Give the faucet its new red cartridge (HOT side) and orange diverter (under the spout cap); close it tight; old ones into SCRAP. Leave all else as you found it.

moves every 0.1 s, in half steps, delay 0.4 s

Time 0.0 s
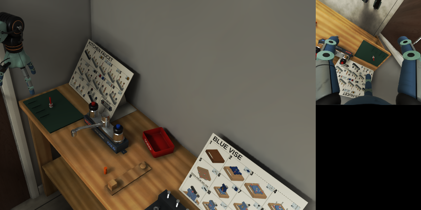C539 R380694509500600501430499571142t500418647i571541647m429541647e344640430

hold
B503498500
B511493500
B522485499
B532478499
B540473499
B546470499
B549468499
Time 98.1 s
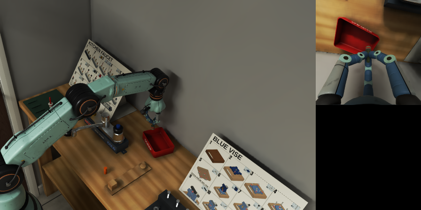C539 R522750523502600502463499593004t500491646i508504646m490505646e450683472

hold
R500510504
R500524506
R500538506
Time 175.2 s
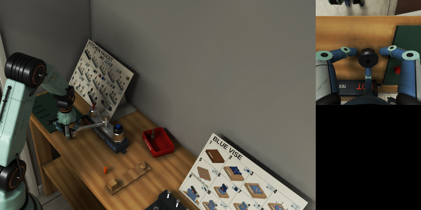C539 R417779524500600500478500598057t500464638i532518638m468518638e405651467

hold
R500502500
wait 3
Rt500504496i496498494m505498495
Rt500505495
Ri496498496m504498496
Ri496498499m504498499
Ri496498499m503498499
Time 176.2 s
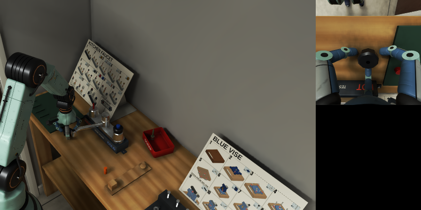C539 R417779524500600500478500598057t500464638i532518638m468518638e405651468

Rt500501500i495497500m505497500
Rt500497503i498499500
Rt500500501i497498498m503498498
Rt500504499i494497496m506497496
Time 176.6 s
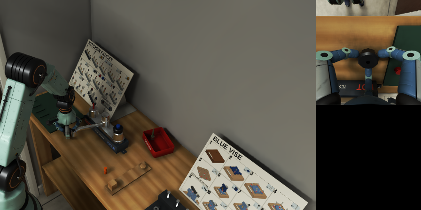C539 R417779524500600500478500598047t500468633i527516633m473516633e405651468

Rt500508497i491495495m508495495
R500494500
R500486500
R500472500
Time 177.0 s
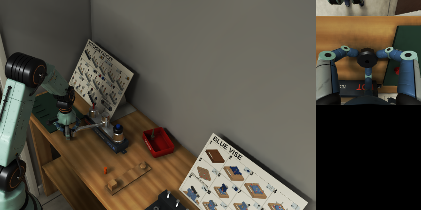C539 R417779524500600500478500598043t500467635i524514633m477513633e405651468

R500456500
R504438504
R511422509
R519412515
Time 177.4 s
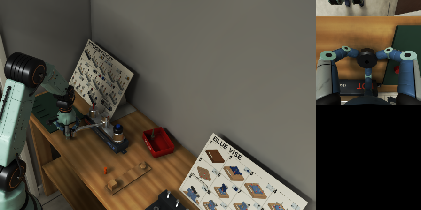C539 R417778524500600500478500598040t500468634i523513631m477513632e405651467

R529412524
R540418532
R550426541
R557438547
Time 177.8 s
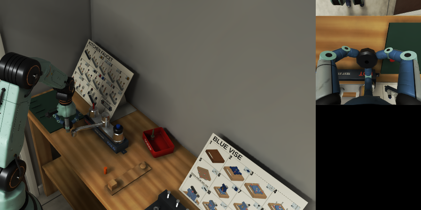C539 R418765525500600500478500598040t500468634i523513631m477513632e403647459

R563452550
R563472550
R557490547
R546504539
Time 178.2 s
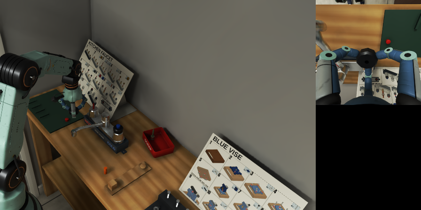C539 R427747531500600500478500598040t500468634i523513631m477513632e403646457

R536514528
R523518519
R511516509m508497497
R504512504
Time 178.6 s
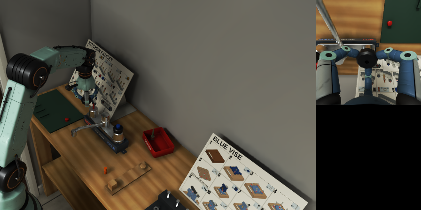C539 R440739542500600500478500598040t500468634i523513631m477513632e408651466

hold
hold
hold
R498506502
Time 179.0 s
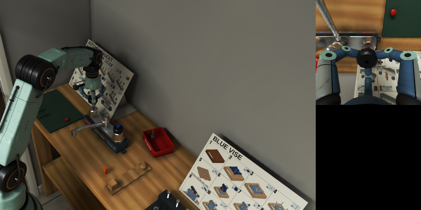C539 R445743547500600500478500598040t500468634i523513631m477513632e412655471

R498512504
R500516504
R500514502
hold
hold
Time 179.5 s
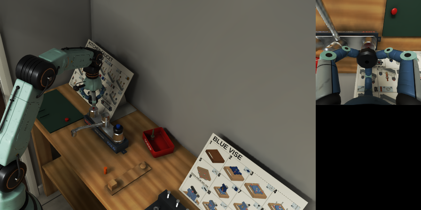C539 R445744547500600500478500598040t500469634i523513632m478513632e412655471

hold
R500510500
R500522500
R500528500
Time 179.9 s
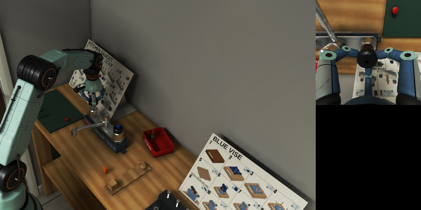C539 R445747547500600500478500598040t500469634i523513632m478513632e412656472

R500530500
R500524500
R500516500
hold
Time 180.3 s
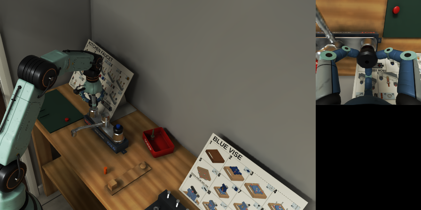C539 R445750547500600500478500598040t500469634i523513632m478513632e412657473

hold
R500502500t500504498i495497498m506497497
Rt500502499i498499499m502499499
Rt500499501i501500500m499500500
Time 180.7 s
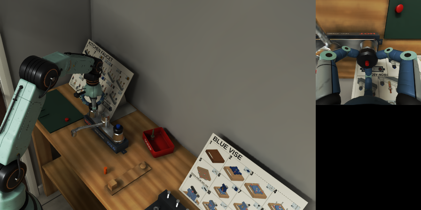C539 R445754548500600500478500598040t500469634i523514632m478513632e413658474

Rt500497504i503501500m497502500
Rt500496506i504502501m496502500
hold
Rt500501498i504502504m495503504
Rt500501497m496502504
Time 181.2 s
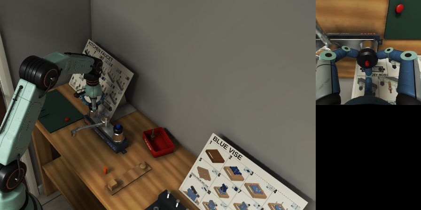C539 R445754547500600500478500598042t500468634i524514632m477514632e413658474

Ri502501503
hold
R500498500t500499500
R500488500
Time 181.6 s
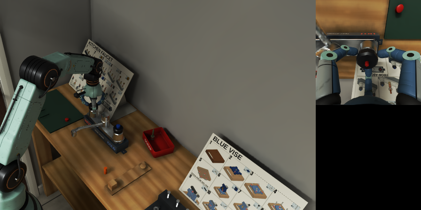C539 R445754547500600500478500598050t500465639i528516633m473516633e413658474

R500474500
R500458500
R498448500
R488452499
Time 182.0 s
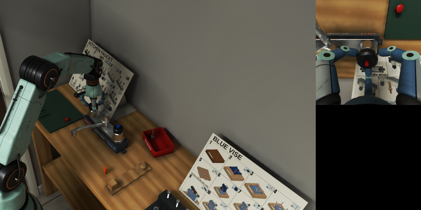C539 R445754547500600500478500598053t500465636i530517636m470518636e413658474

R474464498
R452478497
R434492498
R420512497
